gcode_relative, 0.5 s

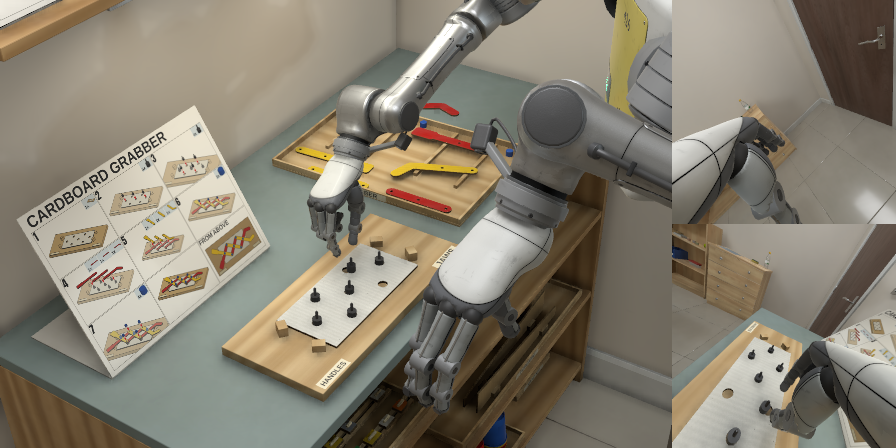R 515 -201 78, -11 15 -98, 57 82 6, 15, tips 15 28 134, 16 72 136, 7 47 80, -10 44 71. L 324 507 480, 0 -1 -100, -64 -76 1, 104, tips 9 10 133, 25 -112 135, 6 -113 135, -11 -113 131. Base. Camera 345 1254 1159, 10 -81 -58, -99 -10 -4

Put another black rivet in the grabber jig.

T1 G91 G1 X-5.4 Y1.6 Z-0.8 A-4.6 B-6.6 C-2.1 S14.7
